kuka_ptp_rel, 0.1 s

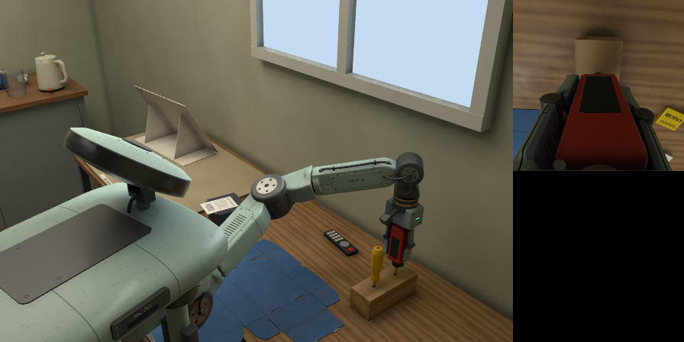R joints -3 113 85 65 -110 -105 -51, 733 -317 153, -1 0 -100, -25 -97 0, 42. Torso joints 559. Base. Camera -372 -748 980, 68 57 -45, 63 -78 -3

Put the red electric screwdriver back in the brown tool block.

PTP_REL {A1 -0.08, A2 -0.29, A3 -0.03, A4 -0.02, A5 0.09, A6 0.32, A7 0.04}
GRIP(53.8)
